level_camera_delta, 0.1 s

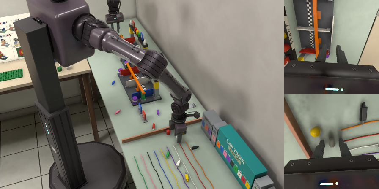R 147 1166 1051, -1 100 -1, 18 -1 -98, 39. L -205 991 1850, 0 100 0, -95 0 -32, 25. Base. Camera 1963, -2 64 77, 100 3 0

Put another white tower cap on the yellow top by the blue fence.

R500502500500500500500 L500500500 B500500500
